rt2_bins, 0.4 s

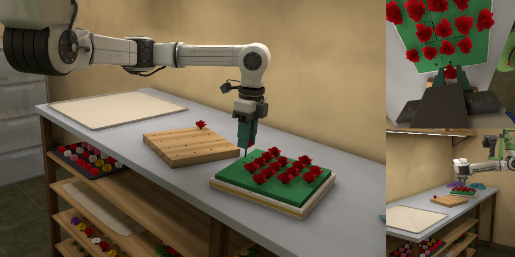R 809 -145 103, 0 0 -100, -98 -19 0, 29. Base. Camera 9 -755 484, 66 68 -33, 73 -69 4

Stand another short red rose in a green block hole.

0 128 129 122 128 128 128 180 128 128 128
